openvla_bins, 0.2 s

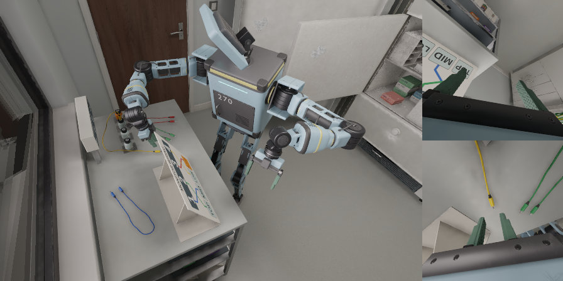R -304 10 1275, 30 65 69, -2 -72 69, 32. L 207 164 1003, -29 86 42, 82 44 -36, 110. Base. Camera 1031, 5 -69 -73

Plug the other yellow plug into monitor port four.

128 133 134 128 128 128 73 128 128 128 128 128 128 255 128 128 128
